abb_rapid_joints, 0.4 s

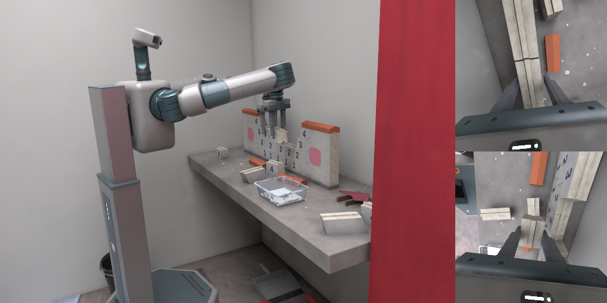R joints 105 32 -105 93 -79 83 -22, 652 -178 229, 1 0 -100, 99 -17 1, 49. L joints 96 3 -109 41 -71 83 116, 795 64 181, 0 0 -100, -99 16 0, 64. Torso joints 723. Base. Camera -488 -1501 592, 52 82 -25, 83 -55 -6
T_ROB_R: MoveAbsJ [104.5,32.4,-104.5,92.6,-78.7,82.8,-22.5], vmax, fine, tool0;
T_ROB_R: g_MoveTo 49.3;
T_ROB_L: MoveAbsJ [96.5,3.3,-109.4,41.0,-71.3,82.5,115.9], vmax, fine, tool0;
T_ROB_L: g_MoveTo 64.4;
Set_torso [723.2];
Set_base [0.0,0.0,0.0];

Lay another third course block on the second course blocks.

T_ROB_R: MoveAbsJ [104.6,32.1,-104.4,91.8,-78.5,83.0,-22.9], vmax, fine, tool0;
T_ROB_R: g_MoveTo 39.3;
T_ROB_L: MoveAbsJ [102.1,6.0,-108.1,47.2,-69.9,86.1,119.1], vmax, fine, tool0;
T_ROB_L: g_MoveTo 68.4;
